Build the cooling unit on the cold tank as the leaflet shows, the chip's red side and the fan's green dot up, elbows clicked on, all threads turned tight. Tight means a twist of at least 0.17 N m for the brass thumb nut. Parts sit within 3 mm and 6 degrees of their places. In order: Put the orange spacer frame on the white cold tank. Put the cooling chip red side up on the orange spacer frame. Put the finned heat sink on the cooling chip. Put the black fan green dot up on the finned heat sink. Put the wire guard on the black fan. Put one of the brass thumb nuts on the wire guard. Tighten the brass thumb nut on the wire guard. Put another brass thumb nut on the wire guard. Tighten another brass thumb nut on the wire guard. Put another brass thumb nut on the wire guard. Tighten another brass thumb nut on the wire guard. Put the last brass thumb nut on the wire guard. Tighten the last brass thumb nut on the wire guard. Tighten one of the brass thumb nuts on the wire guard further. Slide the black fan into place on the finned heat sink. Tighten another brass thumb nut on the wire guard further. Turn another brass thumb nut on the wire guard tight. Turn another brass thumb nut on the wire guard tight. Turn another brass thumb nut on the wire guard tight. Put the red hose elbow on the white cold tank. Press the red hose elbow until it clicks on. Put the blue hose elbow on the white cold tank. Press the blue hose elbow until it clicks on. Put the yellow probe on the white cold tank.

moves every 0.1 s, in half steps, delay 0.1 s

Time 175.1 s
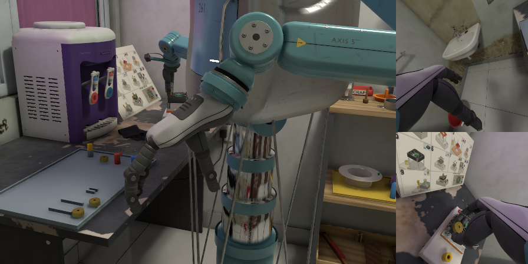C518 R473580628500600500498500600030t515524624i524569625m507570625e531536558 L495560373500600500590500543096t515512623i521394624m504394625e590511377

R500500500500496500500t501506499i500498500m500497499
R500498500500492500500t501515496i499493498m500493497
R500498500500488500500t502524492i499488497m499489496
R499500503502480499500t502521493i499491497m499491497
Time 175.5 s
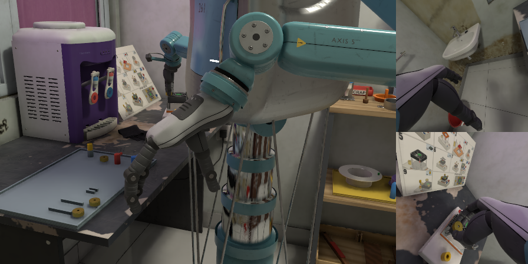C518 R473579628500600500494500600019t516530623i523565624m506564623e532535558 L495560373500600500590500543096t515512623i521394624m504394625e590511377

R500500504501470502500t500495501i500503501m500505502e534476517
R500498504501458502500t499493502i500504502m501507504
R499498503500450500500i500505502m501508504
R499500503500454500500t499495501i500502500m500503501
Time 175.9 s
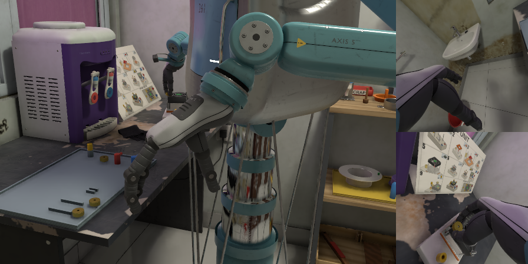C518 R473579628500600501470499595026t516526624i524567626m506567625e539531561 L495560373500600500590500543096t515512623i521394624m504394625e590511377

R500500500500464500500t499500500i500499500m500499500
R500500500500480500500t500502499m500498499
Ri500499500
R500500500498498501500
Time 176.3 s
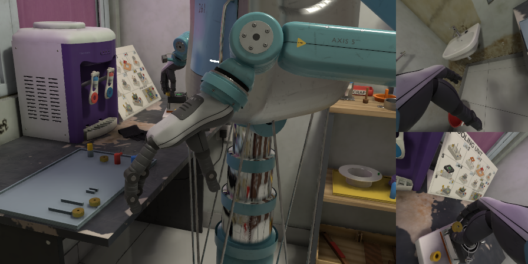C518 R473579629500600501450500586027t515525625i524567626m506568626e545524565 L495560373500600500590500543096t515512623i521394624m504394625e590511377

hold
hold
Rt500502500i500497500m500497500
R498502501500502500500t500504500i500494500m500495500
Rm500495500
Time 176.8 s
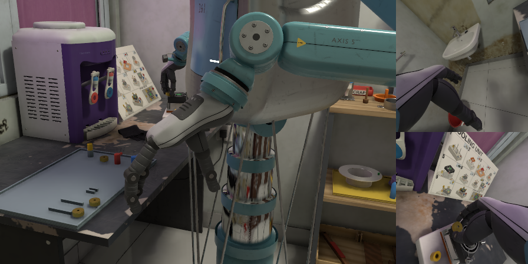C518 R473579628500600500449500586024t515527624i524566626m506566625e545524566 L495560373500600500590500543096t515512623i521394624m504394625e590511377

R500500500t500499500i500495500m500495500
R500500500500502500500t501507498i500497498m500498498
R500500500500506500500t502516495i499493497m499495497
R500500500500510500500t503523493i498490496m499493496
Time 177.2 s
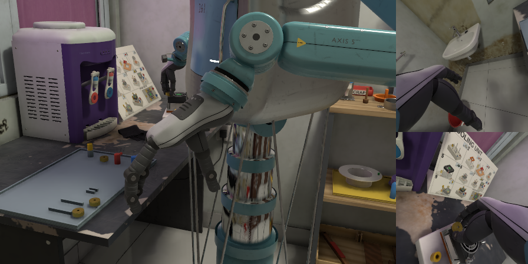C518 R473579629500600500451500587019t515528624i524562625m506561625e545524566 L495560373500600500590500543096t515512623i521394624m504394625e590511377

R500500500500516500500t502521493
R498500501500526500500t503520494i498489497m500494498
R498500501502532499500
R498500501502532499500
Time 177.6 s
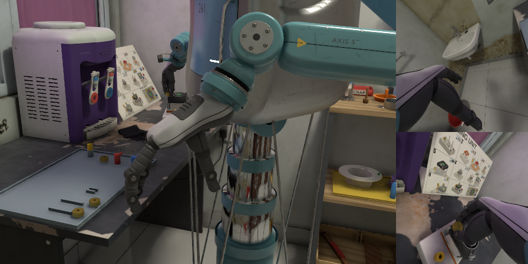C518 R473580628500600500464500593016t513530624i524562625m506560624e542528563 L495560373500600500590500543096t515512623i521394624m504394625e590511377

R500502500500528500500i498489496
R500502500500522500500t507520493
R500502500500518500500
Rt509520493
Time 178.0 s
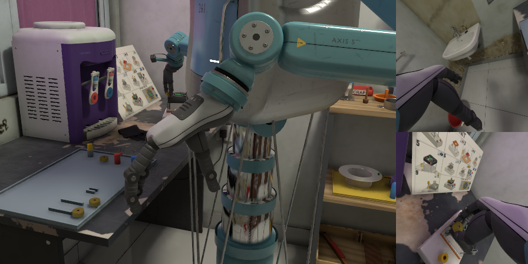C518 R473580628500600500482500598015t510531623i524561625m506560624e537532560 L495560373500600500590500543096t515512623i521394624m504394625e590511377

R500502500500504500500
hold
Rt511520494
R500500500500504500500
R500502500500516500500
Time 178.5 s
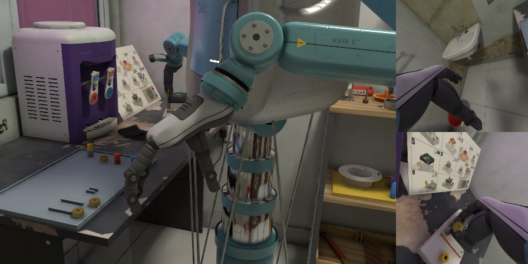C518 R473580628500600500485500599015t510531623i524561625m506560624e535533559 L495560373500600500590500543096t515512623i521394624m504394625e590511377

R498502501500528500500
R498502501500524500500
Rt511520493i497488496
hold
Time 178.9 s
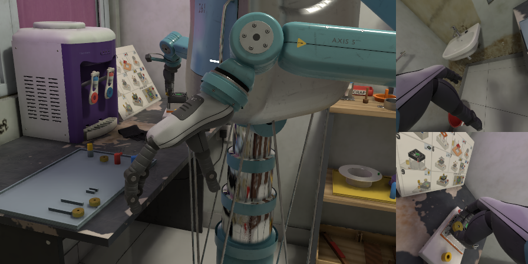C518 R473580628500600500499500600015t511531623i524562625m506560624e531536557 L495560373500600500590500543096t515512623i521394624m504394625e590511377

hold
R497502502500516500500t512521493
R497502502500528500500
R497502502500520500500
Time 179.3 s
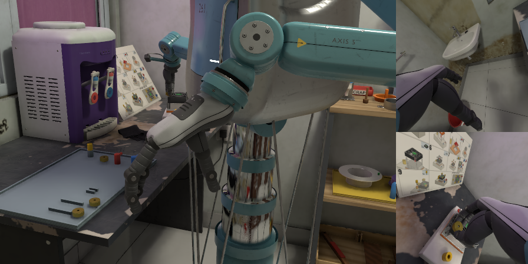C518 R473580628500600500504500600015t511531623i524562625m506560624e530537557 L495560373500600500590500543096t515512623i521394624m504394625e590511377

hold
hold
R500500500
hold
hold
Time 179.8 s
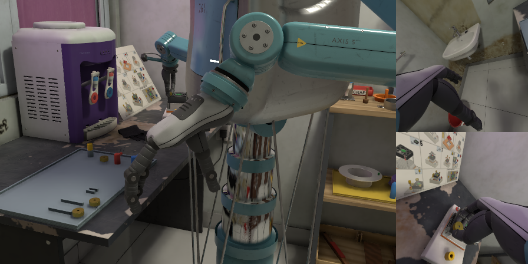C518 R473580628500600500512500599016t516530624i524562625m506561624e527538557 L495560373500600500590500543096t515512623i521394624m504394625e590511377

hold
Rt505518495i498490497m500494498
Rt502508498i499496499m500497499
Rt500499500i500501500m500501500
Ri500501500m500501500
Rt501499500i500502500m500502500
Rt501498500i500502500m500502500
Rt501497500i500503500m500503500
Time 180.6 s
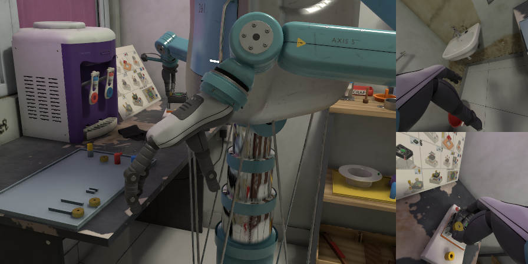C518 R473580628500600500512500599021t516527624i524564626m506563625e527538557 L495560373500600500590500543096t515512623i521394624m504394625e590511377

hold
Rt500499500i500502500m500502500
Rt499500500m500502500
Ri500501500
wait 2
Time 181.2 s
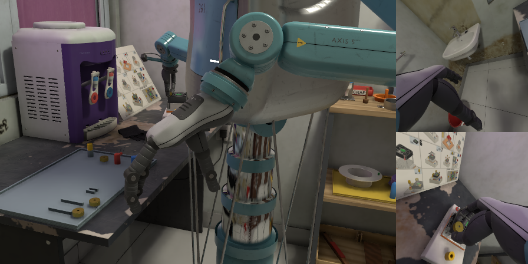C518 R473580628500600500512500599027t516525624i524567626m506567625e527538557 L495560373500600500590500543096t515512623i521394624m504394625e590511377

R501490502t499499500i500502500m500503501
R498478501
R484472493500492500500i500502500
R468472482500482500500t500499500
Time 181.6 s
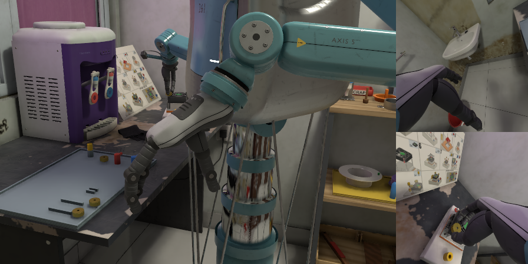C518 R473577628500600500512500599029t515525624i524569626m506569626e527538557 L495560373500600500590500543096t515512623i521394624m504394625e590511377

R449478468499474498500
R435484456499468498500
R427490446500462500500
R429494443500462500500
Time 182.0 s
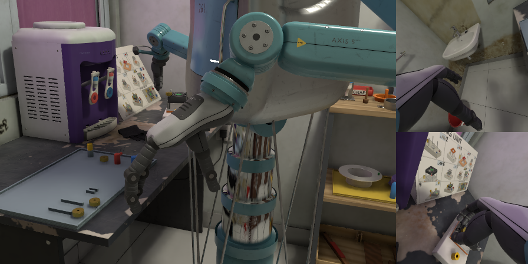C518 R461572620501600500491500600031t515524624i524570626m506570626e525538559 L495560373500600500590500543096t515512623i521394624m504394625e590511377

R432496439500462500500e494500506
R433496438499462503500e496498512
R437496436498462501500e504488533
R439498432500462500500e506474560
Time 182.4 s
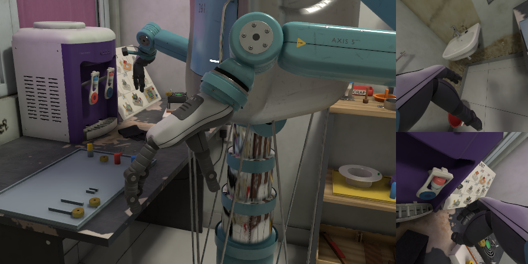C518 R446572607500600501463499593031t515524624i524570626m506570626e524538560 L495560373500600500590500543096t515512623i521394624m504394625e590511377

R444500429500462500500e504466571
R449502426498462501500e491478550
R450504423498462501500e481494523
R452504422498462501500
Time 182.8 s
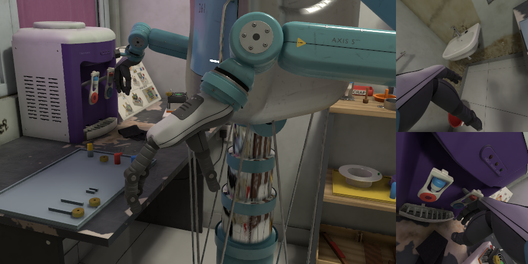C518 R435572592500600501439499579031t515524624i524570626m506570626e523533572 L495560373500600500590500543096t515512623i521394624m504394625e590511377

R455502420498462501500
R461504418500462500500
R465504416500462500500
R464504412498460501500
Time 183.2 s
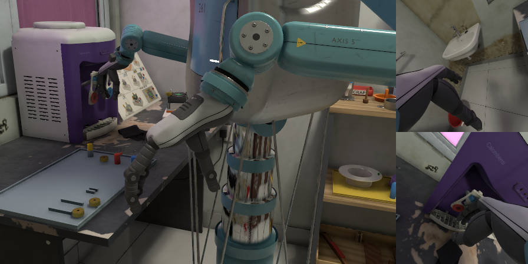C518 R426573574500600501419499559030t515524624i523568625m506570626e518534573 L495560373500600500590500543096t515512623i521394624m504394625e590511377

R467504408498460501500m501501500
R470506410500460500500m501502500e466504507
R480508411499460498500e468502506
R486508412499462498500e468504501
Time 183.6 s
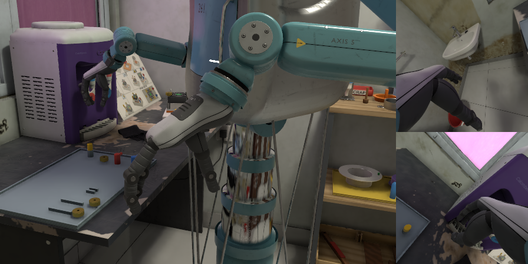C518 R420574555500600501406499533031t515524624i524570626m506570626e512536573 L495560373500600500590500543096t515512623i521394624m504394625e590511377

R488510411498462501500
R491512409498462501500
R496510411500462500500
R501510410500462500500
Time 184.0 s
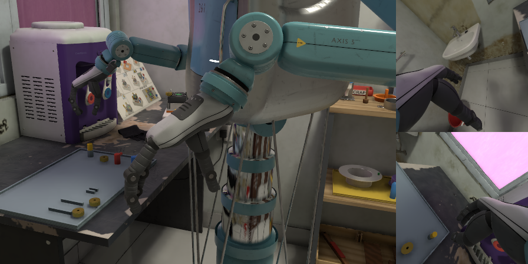C518 R418576536499600501400499505031t515524624i524570626m506570626e505537572 L495560373500600500590500543096t515512623i521394624m504394625e590511377

R505512410497462499500
R508512410497462499500
R511514411500462500500
R514514412500462500500
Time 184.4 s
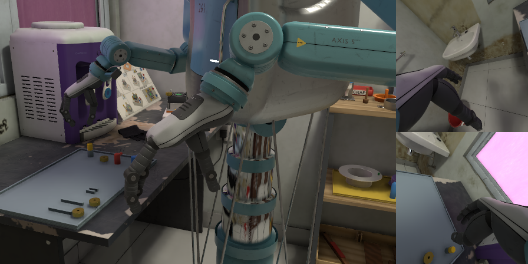C518 R419579516499600501403500477031t515524624i524570626m506570626e499539569 L495560373500600500590500543096t515512623i521394624m504394625e590511377

R518514411499462498500
R521514412497462499500
R524516413498462501500
R527518415500462500500
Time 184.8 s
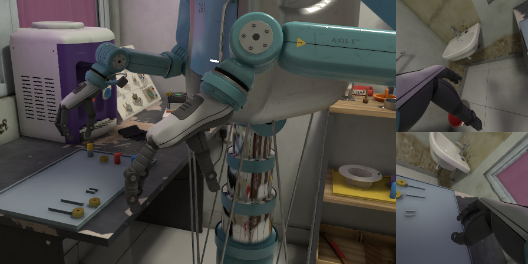C518 R423582497499600501413500451031t515524624i524570626m506570626e493540564 L495560373500600500590500543096t515512623i521394624m504394625e590511377

R530520416499462498500
R531520417499462498500
R535522420500462500500
R536524421500462500500
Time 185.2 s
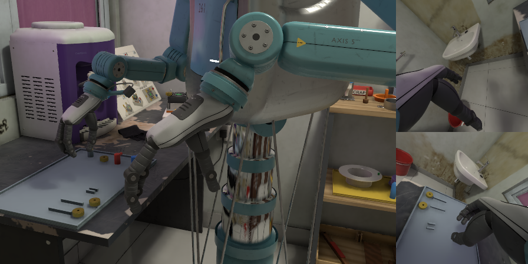C518 R430586479500600501430500428031t515524624i524570626m506570626e487542558 L495560373500600500590500543096t515512623i521394624m504394625e590511377

R538526425499464498500
R540528428497464499500
R537530437498468501500
R531530448500472500500
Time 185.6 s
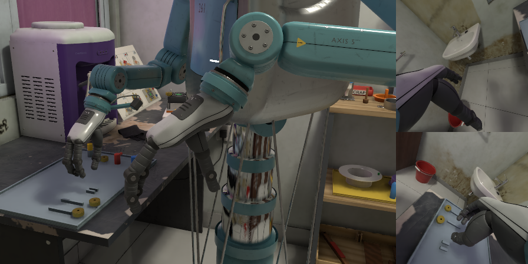C518 R438592463499600500452500412031t515524624i524570626m506570626e482543550 L495560373500600500590500543096t515512623i521394624m504394625e590511377

R523532465499480498500
R514530477499486498500
R508520490
R502506496
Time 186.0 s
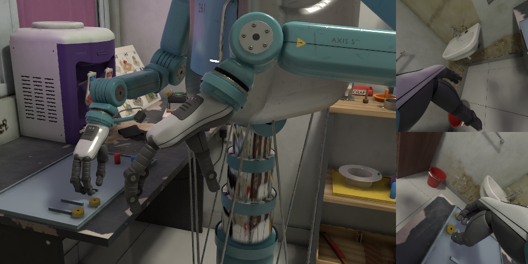C518 R442599456500600500465500406031t515524624i524570626m506570626e479543544 L495560373500600500590500543096t515512623i521394624m504394625e590511377

hold
hold
hold
R500514500
R500528500
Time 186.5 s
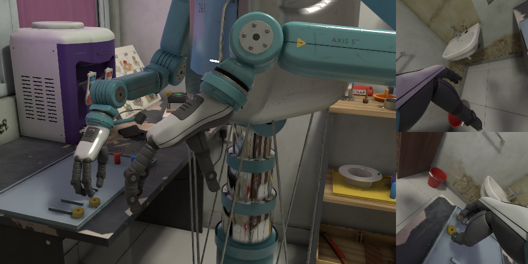C518 R443599456500600500465500406031t515524624i524570626m506570626e479543544 L495560373500600500590500543096t515512623i521394624m504394625e590511377

R501532497
R499528498
R500522500
R500516500
